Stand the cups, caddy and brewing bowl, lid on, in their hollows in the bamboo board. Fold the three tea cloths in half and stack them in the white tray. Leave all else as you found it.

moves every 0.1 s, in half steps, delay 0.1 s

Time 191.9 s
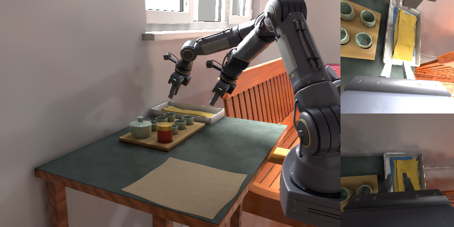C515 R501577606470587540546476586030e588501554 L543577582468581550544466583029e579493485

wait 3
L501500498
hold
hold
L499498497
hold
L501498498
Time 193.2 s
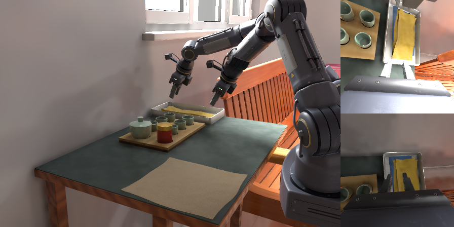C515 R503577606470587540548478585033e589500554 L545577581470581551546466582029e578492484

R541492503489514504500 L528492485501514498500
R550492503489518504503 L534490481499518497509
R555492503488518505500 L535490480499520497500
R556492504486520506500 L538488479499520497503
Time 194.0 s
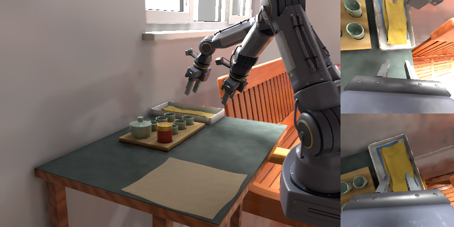C515 R524574607473591532571496571044e605490555 L558574573487582555566466567041e572486473

R545496469494526504500 L513496448495526502500
R540498460495526502500 L504498439494528504503
R535498453496528498500 L496500433493528505500
R533500447496528498500 L491502430493528505500
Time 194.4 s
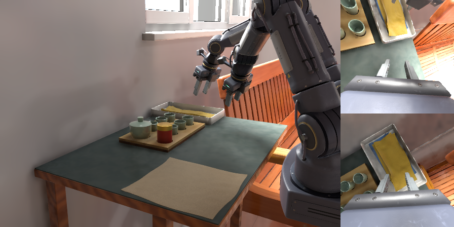C515 R533574600478592533583500556044e610485550 L559574561495585553579471554041e564484462

R532502447498528499500 L491502430495528506500
R534502446499528497500 L489502429495528506500
R533500447497526496500 L491500430494528508500
R532500447496526498500 L489502429494528508500
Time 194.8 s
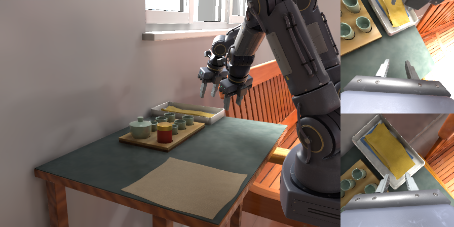C515 R540574589486592535592500538044e612482542 L557574546502587550590477537044e558483450

R533502447496528498500 L491502430495528509500
R533502445498528499500 L489502429495528509500
R532502447498528499500 L489502429496528507500
R531502444496528500500 L487502428496528507500
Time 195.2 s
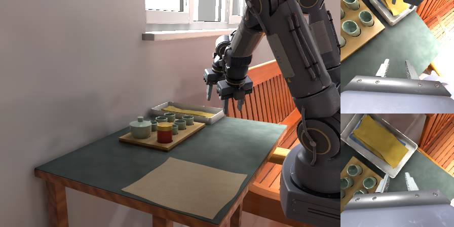C515 R546575578493593536598500519044e614479536 L555575532506588547597483519044e555483437

R526504435496528500500 L482504421497528510500
R518506424498526499500 L475504416498526508500
R506506413498524499500 L468506408499524506500
R495508408498522499500 L460508406499524506500
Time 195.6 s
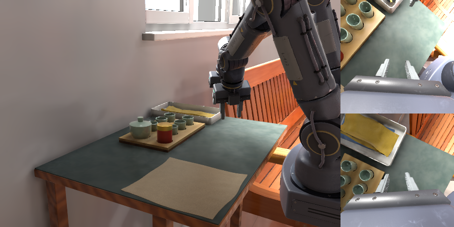C515 R550576562500594535600500500044e614479529 L549576514510589544599489500044e557483423

R485510405497520501500 L456510406499520506500
R477512403497516501500 L451512406500516504500
R474510401498514499500 L450512408498516504500
R474510401498514499500e466516456 L450512409498516504500
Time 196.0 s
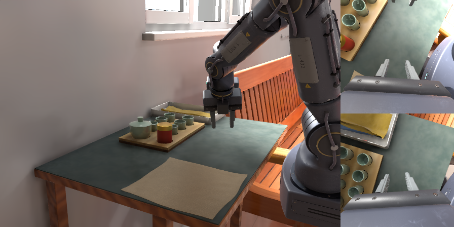C515 R545578542505594533599500487044e608481519 L539578495513590542599492487044e563483412

R474512401497514501500 L450510409500516504500
R474512401499514502500 L449510407500514504500
R473510403499514502500 L450510408500514504500
R473510403497514501500 L452512408498516504500
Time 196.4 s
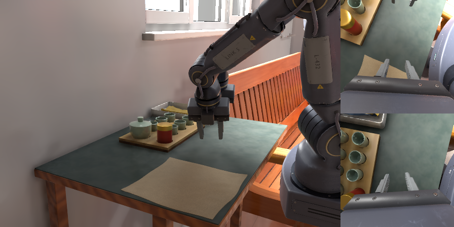C515 R539581521508594532597500476044e602485508 L528581475515590541597495477044e566483408

R474512401497514501500 L450512408498516504500
R475512404498514499500 L450512409501514503500
R474510401498514499500 L449512407501514503500e482516478
R473510403499514502500 L450510409500516504500
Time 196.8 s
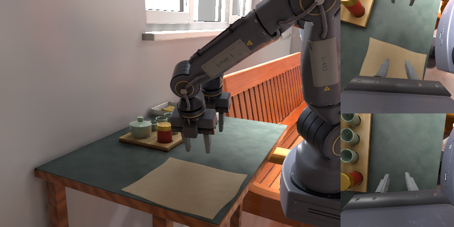C515 R533583500512595530594499466044e595493497 L517584455517590540594497467044e564485404

R475510404499514502500 L453510411500516504500
R476512405499514502500 L454510414498514504500
R477518412497514501500 L456518419498512504500
R480526425497512501500 L461526431501512503500
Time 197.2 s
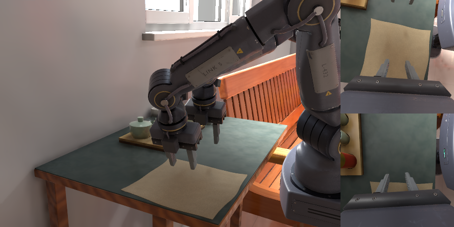C515 R528586480514595529590500456044e589503487 L506586437519590538590499457044e559489400

R486534448499508502500 L473534451499508502500
R492540467500506500500 L482538469499506502500
R497540480500504500500 L490536484
R497536485 L493534487500502500500
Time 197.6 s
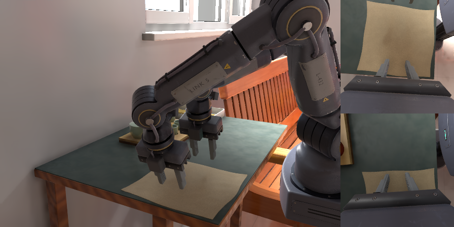C515 R525595472516595528588500452044e584511482 L502594429521590537588500452044e552495396

R498526490499502502500 L496526491500502500500
R499520493 L496518494
hold
hold
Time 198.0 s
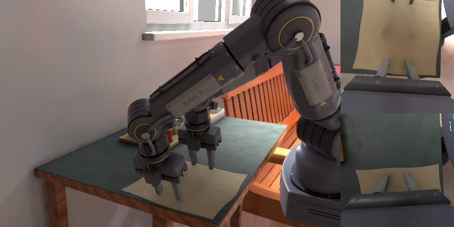C515 R524599470516595528587500451044e583514481 L501599427521590537587499451044e550498395

L502498501
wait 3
R503500504 L504498502
R504500504 L504498504
hold
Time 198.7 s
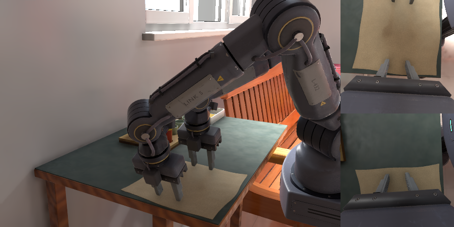C515 R524599470515595527587500451044e583514481 L501599428521590537587500451044e550498395

hold
hold
R502500501
R502502501 L502500501
R502502501 L502504501
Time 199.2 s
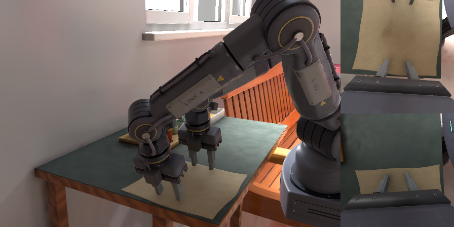C515 R525600470515595527587500451044e583514481 L501599428521590537587500451044e550498395

R502504501 L502504501
R502504501 L502504501
L503504499
R502502501 L503504499
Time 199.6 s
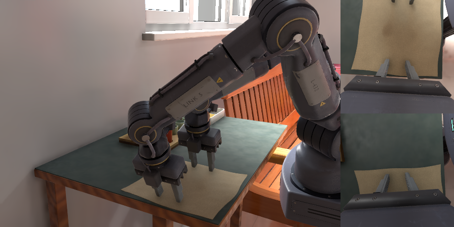C515 R525600470515595527587500451044e583514481 L501600428521590537587500451044e549498395

L503504499
R502502501
R502504501
hold
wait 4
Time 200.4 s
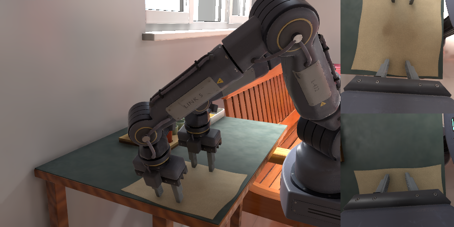C515 R525601470516595528587500451044e583514481 L501600428521590537587500451044e549498395

hold
L503502499
hold
hold
hold
R502502501
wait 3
R502504501500500500496 L503504499498500499495
hold
hold
R502502501 L503502499
L504502500
R504504500
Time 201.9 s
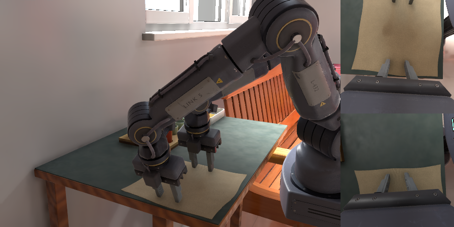C515 R524601470516595528587500451040e583515481 L500600428521590537587500451040e549498395

R504504500500500500495 L504504500500500500495
R504502500
hold
hold
R502504501498500499495 L504502500498500499495
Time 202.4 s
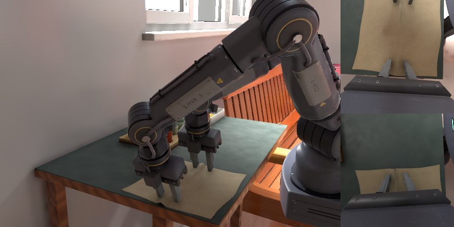C515 R525601470516595528587500451036e583514481 L500600428521590538587500451035e549498395

hold
hold
L504504500
R502502501
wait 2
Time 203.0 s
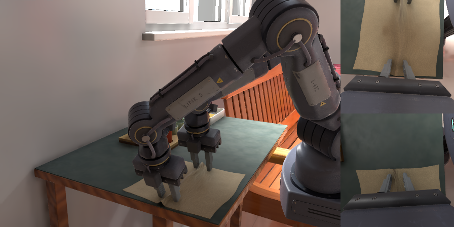C515 R525601470516595527587499451031e583514481 L501600428521591537587500451031e549498395

hold
R502504501
L504502500
hold
L504504500
R504502502
hold
hold
R502504501
L504502500
hold
L504504500
hold
R502502501
hold
hold
R502504501
L504502500
hold
L504504500
R504502502
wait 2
R502504501
hold
L504502500
hold
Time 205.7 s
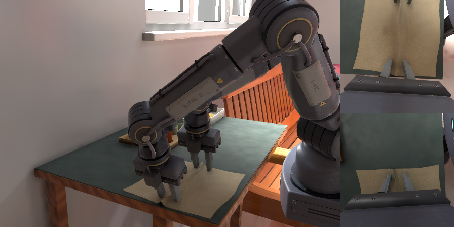C515 R525601470516595527587499451031e583514481 L501600428521591537587500451031e549498395

L504504500
hold
R502502501
hold
hold
R504504502
hold
L504502500
hold
R502502501 L504504500
hold
R502504501
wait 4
R502502501500500500495 L504502500500500500495
hold
R504504502 L504504500
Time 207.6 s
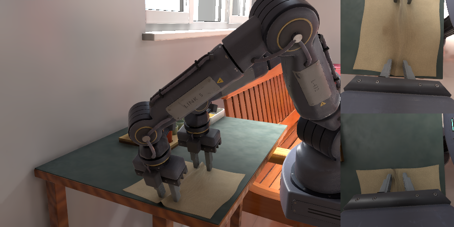C515 R524601470516595527587499451031e583515481 L501600428520590537587500451031e549498395

hold
hold
R504502500
R503504499500500500495 L502502501498500499495
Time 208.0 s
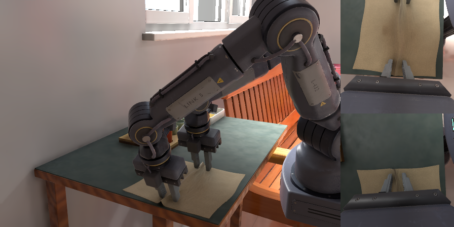C515 R524601470516595527587500451026e583514481 L501600428521590537587500451027e549498395

hold
L502504501500500500497
hold
R504502500500500500495 L504504500500500500497
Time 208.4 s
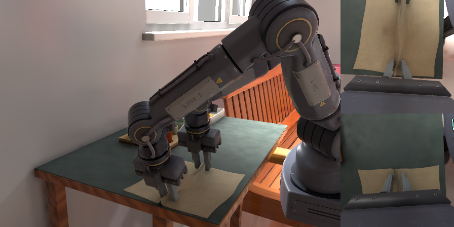C515 R524601470516595527587500451022e583514481 L501600428521590537587500451020e549498395

hold
R504504500 L504502500
hold
R504504500498500499496 L503502499500500500495
L503504499
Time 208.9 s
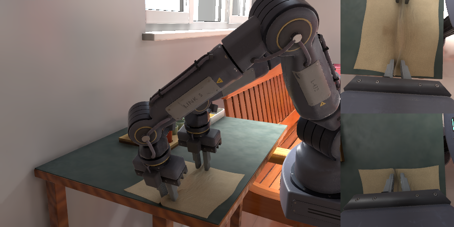C515 R524601470515595528587500451014e583514481 L501600428521590537587500451013e549498395

R504502502500500500497
hold
R504504500500500500497 L502502501500500500496
hold
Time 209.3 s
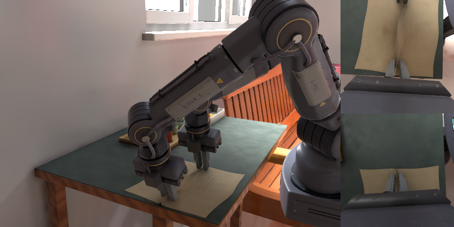C515 R524601470515595527587500451007e583514481 L501600428521590537587500451009e549498395

L502504501499500502497
hold
R504504500501500498495
L505502498
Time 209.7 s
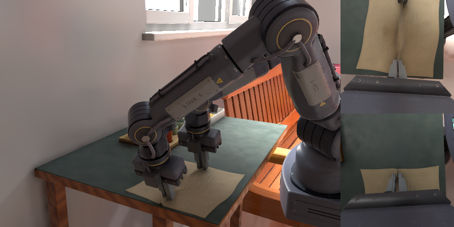C515 R524601470515595527587500451002e583514481 L500600428520590537587500451003e549498395

hold
L504504500
hold
hold
hold
hold
hold
L504502500
hold
L504504500
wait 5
L505502498
hold
L504504500
hold
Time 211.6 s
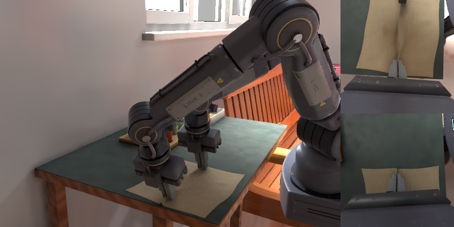C515 R524601470515595528587500451002e583514481 L500600428520591537587500451002e549498395

hold
hold
hold
hold
hold
L504502500
hold
L504504500
hold
hold
hold
hold
hold
L504502500
hold
L504504500
hold
hold
hold
hold
hold
L504502500
hold
L504504500
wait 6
L504502500
hold
hold
R504498500 L504498500
R504494500498500499500 L504494500
R502488501 L504488500498500499495
R502484501 L504484500
R502482501 L504484500
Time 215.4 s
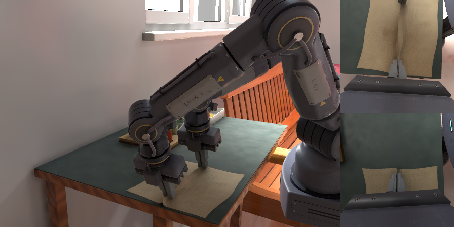C515 R524599470516595527587499451002e583514481 L501598428521591537587499451002e550497396

R503482499499500502500 L502484501500502500500
R502478501 L502480501
R502474501 L504474502500500500500
R503464504 L505464503
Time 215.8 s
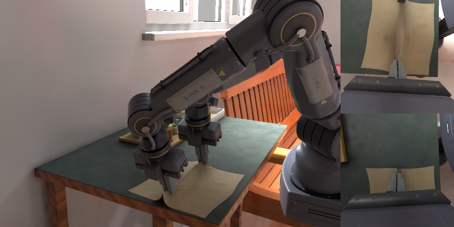C515 R524595470515595526587500451002e584511482 L501594428521591536587499451002e552495396

R502456505500498500500 L504458504500498500500
R501450507 L504450504
R503452508500498500500 L504450504500498500500
R504450506500496500500 L504450504500498500500
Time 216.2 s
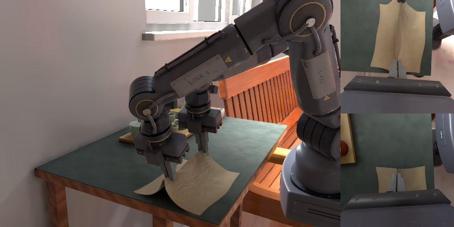C515 R524585471515595526588499452002e586508484 L502585429521591537588499452002e556491398

R502448505 L506450505500498500500
R502448505 L506448505500498500500
R503450508500498500500 L504448504500498500500
R503448508 L504448504500498500500
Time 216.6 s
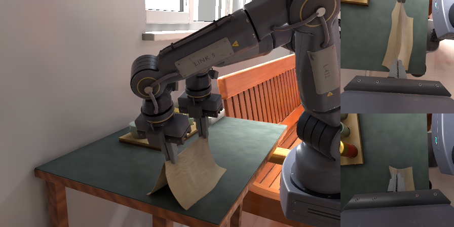C515 R524575472515595527589499454002e588505486 L502575430520591537588499453002e561488401

R503450508500498500500 L506450505500498500500
R502454505500498500500 L506452505500498500500
R502460505 L504458504500498500500
R503470504502498501500 L504470502
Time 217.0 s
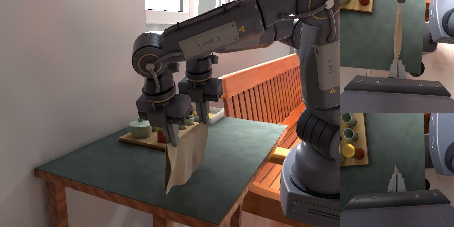C515 R524565474514595527589499455002e589503487 L503565431520591537589499455002e565485402

R503482504 L504484502
L502492501
R502496501
L504498500500498500500
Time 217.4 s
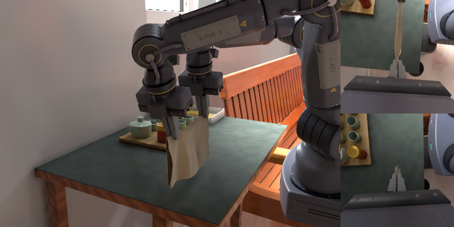C515 R524563474514595528590500455002e589502488 L503563431520591537589499455002e566485403

L504498500
hold
hold
hold
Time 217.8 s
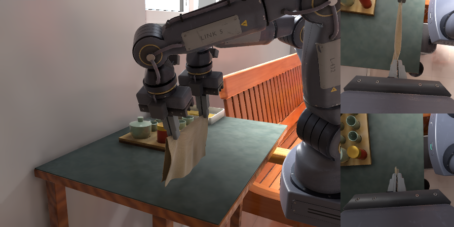C515 R524563474514595528590500455002e589502488 L503563431520591537590499456002e566485403

hold
hold
hold
hold
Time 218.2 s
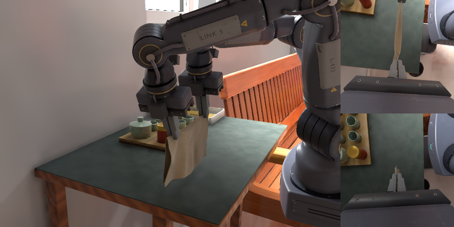C515 R524563474514595528590500455002e589502488 L503563431520591537590499456002e566485403

hold
hold
hold
hold
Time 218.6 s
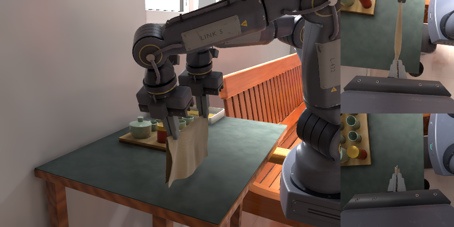C515 R524563474514595528590500455002e589502488 L503563431520591537590499456002e566485403

hold
hold
hold
hold
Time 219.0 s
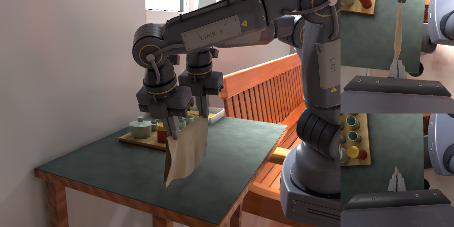C515 R524563474514595528590500455002e589502488 L503563431520591537590499456002e566485403

hold
hold
hold
hold
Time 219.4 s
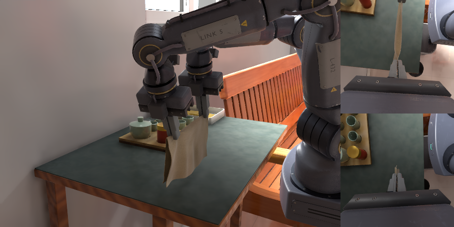C515 R524563474514595528590500455002e589502488 L503563431520591537590499456002e566485403

hold
hold
hold
hold
